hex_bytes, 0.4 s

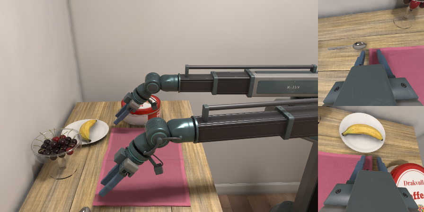R -179 571 989, -65 75 14, 3 -16 99, 36. L -162 571 586, -66 75 -8, -7 4 100, 36. Camera 1499, 0 46 89, 100 0 0

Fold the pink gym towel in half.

8B282E72F7FF8008008BA8BF7F47307FF8008008BE
